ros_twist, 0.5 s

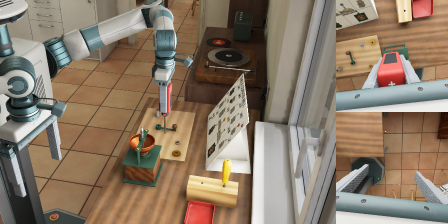R 448 -357 461, 0 0 -100, 0 -100 0, 128. L 546 226 339, 1 0 -100, 15 -99 0, 42. Base. Camera 987 -892 1080, -30 79 -54, 93 36 1

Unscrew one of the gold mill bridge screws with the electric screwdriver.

right_twist: {linear: {x: -0.001, y: 0.001, z: 0.000}, angular: {x: 0.00, y: 0.00, z: 0.00}}
right_gripper: {position: 0.128}
left_twist: {linear: {x: -0.141, y: 0.052, z: 0.000}, angular: {x: 0.00, y: 0.00, z: 0.00}}
left_gripper: {position: 0.028}
cmd_vel: {linear: {x: 0.000, y: 0.000}, angular: {z: 0.000}}
